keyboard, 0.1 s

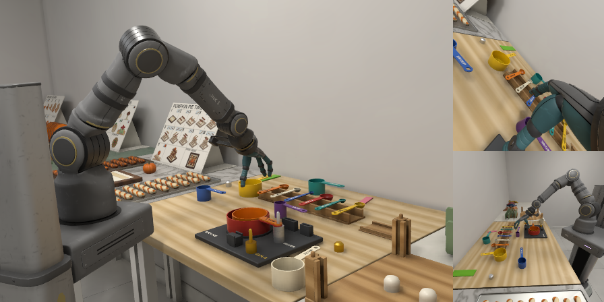R 62 330 1279, -2 99 10, 65 -6 75, 81, tips 13 -17 100, 17 92 103, 3 95 102. Base. Camera 444, -1 19 98, 100 6 0

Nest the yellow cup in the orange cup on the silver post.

B 18 -13 3.1
